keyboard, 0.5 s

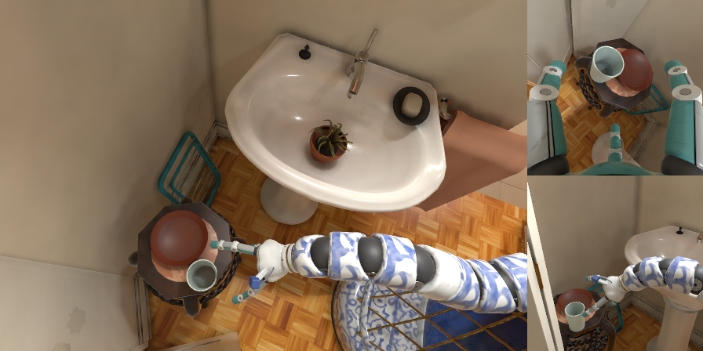R 16 732 68, -72 69 -1, -5 -4 100, 142, tips 0 -82 147, 71 41 147, -71 41 147. Camera 1522, 10 92 38, 99 -11 0

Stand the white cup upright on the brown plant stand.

esc
